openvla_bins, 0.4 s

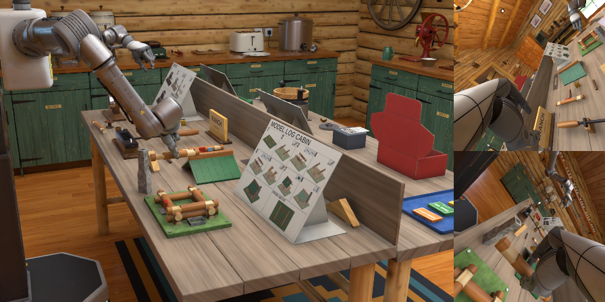R -177 6 1685, 28 78 56, -40 -43 81, 9, tips 16 34 134, 17 69 135, 7 49 67, -11 47 60. L -371 -392 2370, 41 87 29, -75 13 65, 20, tips 14 -25 134, 16 -76 135, 7 -47 80, -11 -43 71. Base. Camera 729, 0 -95 -32

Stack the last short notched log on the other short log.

133 191 137 128 128 128 0 128 128 128 128 128 128 128 128 128 128 128 128 128 128 128 128 128 128 50 128 128 128 128 128 128 128 128 128 128 128 128 128 128 128
